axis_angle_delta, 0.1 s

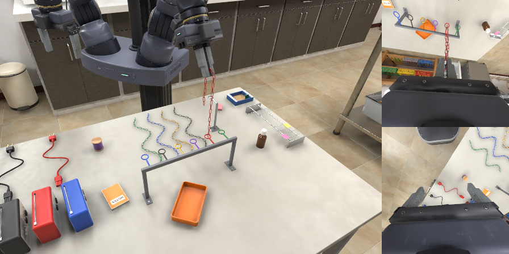R 443 49 305, 0 0 -100, 0 100 0, 110. L 416 523 323, 27 42 -87, -84 54 0, 5. Camera 991 717 617, -73 -30 -62, -40 92 3

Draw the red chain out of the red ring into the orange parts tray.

right position: 0.0 0.0 0.0; rotation: 0.74 -0.68 0.02 0.1
left position: 1.8 0.3 3.2; rotation: -0.72 0.69 0.09 0.7; gripper: 0.0
